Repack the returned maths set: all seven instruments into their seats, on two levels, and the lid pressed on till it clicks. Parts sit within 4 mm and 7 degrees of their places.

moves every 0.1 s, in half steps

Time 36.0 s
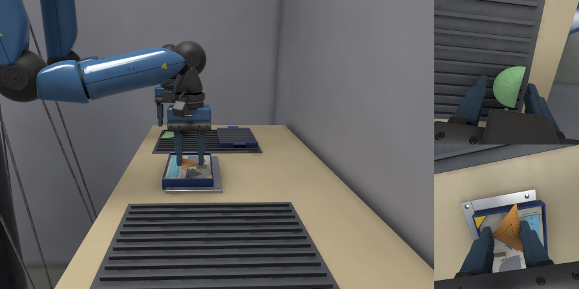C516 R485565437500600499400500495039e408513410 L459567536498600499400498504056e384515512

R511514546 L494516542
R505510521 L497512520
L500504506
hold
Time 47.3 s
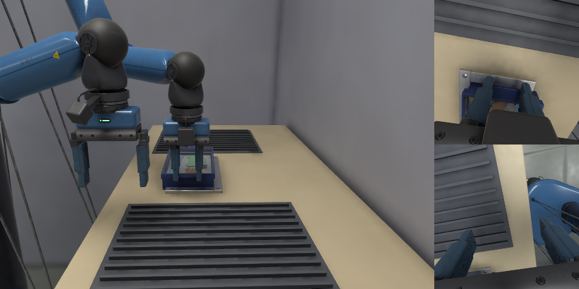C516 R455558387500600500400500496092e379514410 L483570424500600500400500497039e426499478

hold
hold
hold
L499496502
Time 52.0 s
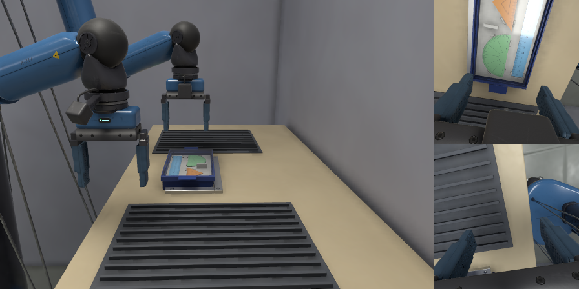C516 R455558387500600500400500496092e379514410 L479553469500600500400500497094e409512503

hold
hold
hold
L500500500
done
